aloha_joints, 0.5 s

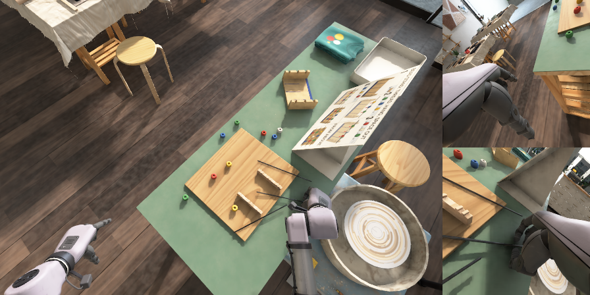R joints -16 -1 107 -21 -61 42, 377 -310 -3, 2 8 -100, 81 -59 -3, 5, tips 15 32 108, 22 60 109, 5 44 74, -11 40 66, -27 38 60. L joints -63 60 129 -15 -35 72, 246 377 80, 0 0 -100, -100 0 0, 72, tips 15 12 123, 26 -105 125, 5 -44 75, -11 -40 66, -27 -38 59. Torso joints 555. Base. Head 0 65. Camera 221 0 806, 43 0 -90, 0 -100 0
[-1.101, 1.043, 2.250, -0.270, -0.607, 1.260, 0.75, 0.015, 0.012, 0.123, 0.026, -0.105, 0.125, 0.005, -0.044, 0.075, -0.011, -0.040, 0.066, -0.027, -0.038, 0.059, -0.286, -0.026, 1.871, -0.365, -1.061, 0.738, 0.06, 0.015, 0.032, 0.108, 0.022, 0.060, 0.109, 0.005, 0.044, 0.074, -0.011, 0.040, 0.066, -0.027, 0.038, 0.060, 0.555, 0.000, 0.000, 0.000, 0.000, 1.128]

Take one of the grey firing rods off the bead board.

[-1.102, 1.046, 2.250, -0.273, -0.607, 1.264, 0.75, 0.015, 0.012, 0.123, 0.026, -0.104, 0.124, 0.005, -0.044, 0.075, -0.011, -0.040, 0.066, -0.027, -0.038, 0.060, -0.286, -0.026, 1.870, -0.365, -1.061, 0.738, 0.00, 0.015, 0.038, 0.108, 0.022, 0.053, 0.109, 0.005, 0.044, 0.074, -0.011, 0.040, 0.066, -0.027, 0.038, 0.060, 0.555, 0.000, 0.000, 0.000, 0.001, 1.128]
